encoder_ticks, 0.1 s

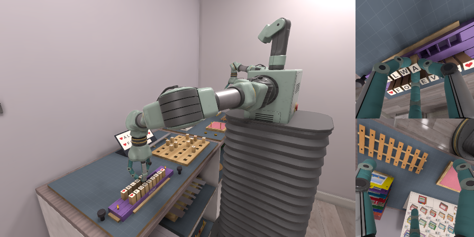R joints 112 64 -105 49 -129 124 30, 471 -642 279, 0 0 -100, 0 100 0, 142, tips 0 -82 147, 71 41 147, -71 41 147. L joints 103 84 -123 103 -120 84 -85, 366 528 72, 0 4 -100, 15 -99 -4, 16, tips 0 16 146, 15 -7 147, -14 -6 146. Torso joints 382. Base. Camera -131 872 492, 62 -73 -28, -77 -64 -2
3321,2781,854,2600,575,3457,2391,142,0,-82,147,71,41,147,-71,41,147,3219,3001,650,3220,685,3003,1075,16,0,16,146,15,-7,147,-14,-6,146,382,0,0,2048

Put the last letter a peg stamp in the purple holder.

3321,2781,854,2600,575,3457,2391,142,0,-82,147,71,41,147,-71,41,147,3211,3000,648,3218,687,2990,1081,1,0,12,145,6,-4,142,-5,-3,142,382,0,0,2048
